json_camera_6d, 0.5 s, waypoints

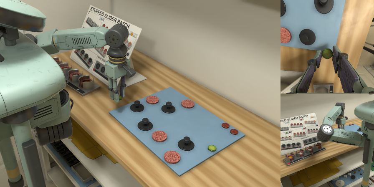R -86 4 1216, -2 84 54, -70 37 -61, 28. Base. Camera 757, 2 -84 -54
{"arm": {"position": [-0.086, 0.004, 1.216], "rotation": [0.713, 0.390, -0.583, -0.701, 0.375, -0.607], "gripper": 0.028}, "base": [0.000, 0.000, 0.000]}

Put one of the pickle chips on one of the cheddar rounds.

{"arm": {"position": [-0.225, -0.082, 1.342], "rotation": [0.715, 0.393, -0.578, -0.699, 0.375, -0.609], "gripper": 0.026}, "base": [0.000, 0.000, 0.000]}
